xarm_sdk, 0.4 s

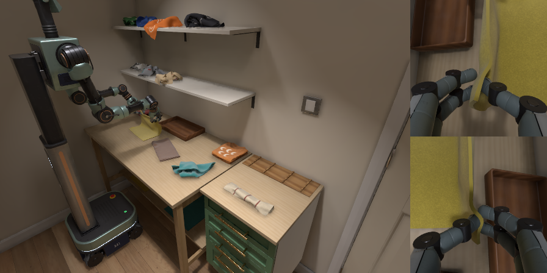R 537 -108 124, 35 46 -82, 92 1 40, 0, tips 0 -5 142, 12 7 145, -12 7 145. L 535 104 124, 36 -45 -82, -91 0 -40, 0, tips 0 8 143, 12 -10 145, -12 -7 144. Base. Camera -255 -1495 816, 60 65 -48, 72 -69 -3
right.set_servo_cartesian([536.8, -108.0, 123.5, 153.9, -24.5, 102.0])
right.set_gripper_position(0)
right.move_thumb(0.0, -4.9, 142.3)
right.move_index(11.5, 7.5, 145.3)
right.move_middle(-11.5, 6.7, 144.7)
left.set_servo_cartesian([535.3, 104.2, 123.7, -153.6, -24.5, -101.3])
left.set_gripper_position(0)
left.move_thumb(0.0, 7.8, 142.7)
left.move_index(11.5, -10.0, 145.3)
left.move_middle(-11.5, -7.2, 144.2)
base.move(0.0, 0.0, 0.0)

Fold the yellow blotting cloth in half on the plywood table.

right.set_servo_cartesian([507.6, -105.2, 113.1, 156.2, -23.4, 103.0])
right.move_thumb(0.0, 13.1, 131.3)
right.move_index(11.5, -10.0, 137.0)
right.move_middle(-11.5, -7.4, 137.4)
left.set_servo_cartesian([506.3, 106.6, 112.7, -156.2, -23.2, -102.3])
left.move_thumb(0.0, -11.5, 131.8)
left.move_index(11.5, 6.9, 137.7)
left.move_middle(-11.5, 7.0, 137.4)
base.move(0.0, -0.3, 0.0)
